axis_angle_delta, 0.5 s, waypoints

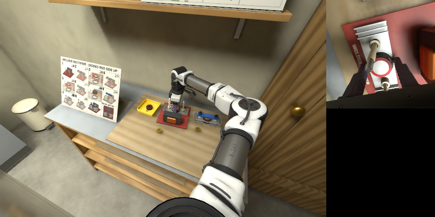R 823 188 883, 0 0 -100, -99 -10 0, 52. Base. Head 23 44. Camera 246 31 1454, 66 27 -70, 38 -92 0

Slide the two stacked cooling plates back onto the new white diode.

position: 0.1 -5.4 5.0; gripper: 6.6
base: 0.0 0.0 0.0
head: 0.1 -0.1
